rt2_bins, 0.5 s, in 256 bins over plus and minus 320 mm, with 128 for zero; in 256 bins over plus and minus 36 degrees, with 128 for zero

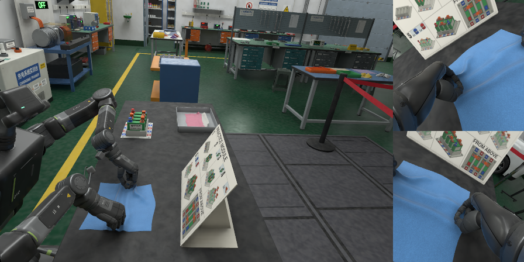R 493 -115 811, -1 17 -98, 100 -2 -1, 0, tips 16 44 119, 17 53 121, 6 43 68, -10 40 61, -21 40 55. L 498 87 812, -1 -18 -98, -100 2 1, 0, tips 16 -42 121, 17 -51 121, 7 -43 69, -10 -40 61, -21 -41 54. Base. Camera 698 -784 1513, 7 90 -44, 100 -4 8

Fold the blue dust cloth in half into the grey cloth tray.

0 128 128 127 128 128 128 255 127 122 131 127 133 131 128 128 126 128 129 126 128 129 127 128 128 127 128 128 128 255 127 135 132 127 121 132 128 128 126 128 127 126 128 128 127 128 128 128
